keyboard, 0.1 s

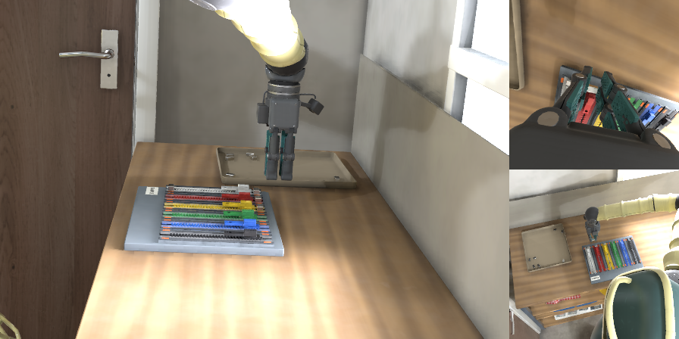R 75 425 1627, 1 100 1, 10 1 -99, 19. Base. Camera 509, 2 26 97, 100 -6 0

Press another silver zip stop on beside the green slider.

> a4 f1 s27 e1 x19
